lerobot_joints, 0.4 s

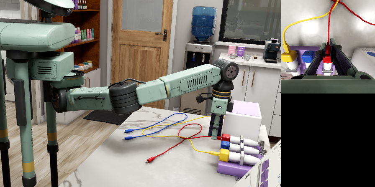R joints 48 104 -81 69 -79 105 -143, 811 -126 925, -2 0 -100, 23 97 0, 11. Torso joints 567. Base. Camera 563 -1157 1375, -3 96 -29, 100 5 5
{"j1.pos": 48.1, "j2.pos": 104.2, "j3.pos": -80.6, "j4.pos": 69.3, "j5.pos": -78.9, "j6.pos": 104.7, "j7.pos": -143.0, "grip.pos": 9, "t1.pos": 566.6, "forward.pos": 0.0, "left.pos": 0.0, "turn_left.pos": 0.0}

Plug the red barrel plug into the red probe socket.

{"j1.pos": 48.0, "j2.pos": 104.2, "j3.pos": -80.6, "j4.pos": 69.2, "j5.pos": -79.5, "j6.pos": 103.9, "j7.pos": -143.0, "grip.pos": 0, "t1.pos": 566.6, "forward.pos": 0.0, "left.pos": 0.0, "turn_left.pos": 0.0}
